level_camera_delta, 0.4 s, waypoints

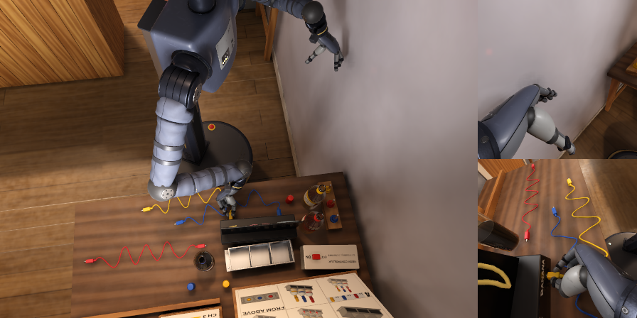R -12 1307 247, 26 64 -73, -86 49 13, 1, tips 13 35 123, 16 57 126, 7 45 62, -10 43 56, -22 42 50. L 349 1053 794, -11 98 -18, -98 -7 19, 96, tips 15 12 123, 21 -106 124, 4 -106 125, -13 -107 122, -28 -104 102. Base. Camera 1350, 2 94 35, 100 -2 0

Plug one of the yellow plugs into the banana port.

R502499493499500500499t508525490i506471486m500500500r500500500l500500500 L501500499500500500500 B500500500
